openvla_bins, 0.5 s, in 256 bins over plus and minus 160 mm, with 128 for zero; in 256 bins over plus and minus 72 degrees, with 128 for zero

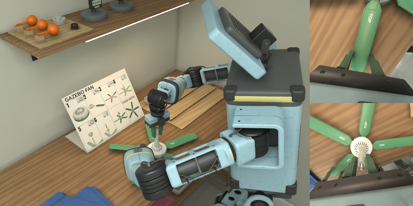R 10 148 1492, -1 82 57, 83 -32 47, 27. L -69 334 1404, 0 58 81, 91 34 -23, 48. Base. Camera 1098, 0 -82 -57

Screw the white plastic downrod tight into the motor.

127 127 128 129 41 67 62 128 128 128 128 128 128 112 128 128 128
